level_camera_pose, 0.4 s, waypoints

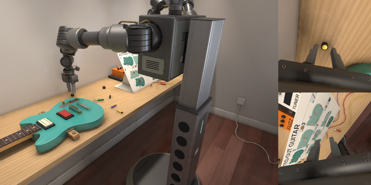R 107 250 1430, 0 100 0, 100 0 8, 28. L -440 522 1111, 1 100 0, 83 -1 -56, 36. Base. Camera 560, 1 43 90, 100 -3 0
R527563608500600500600500508028 L390630528501600500583499444036 B500500500

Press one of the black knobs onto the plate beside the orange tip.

L390636528500600500583500444036
